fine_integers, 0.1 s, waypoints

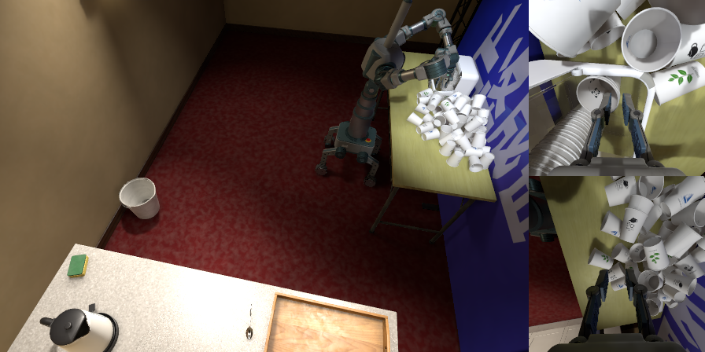R 364 -85 279, 17 1 -99, 98 12 17, 28. L 505 184 115, 17 3 -98, -98 -11 -17, 18. Base. Camera -150 -2033 1534, -19 57 -80, 95 31 -1
36400,-8517,27854,20024,22567,1796,2801,50532,18408,11487,-22386,19986,-1617,1797,0,0,0

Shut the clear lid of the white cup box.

36358,-8582,27842,19999,22555,1843,2801,50458,18390,11715,-22387,19991,-1628,1800,12,-50,5
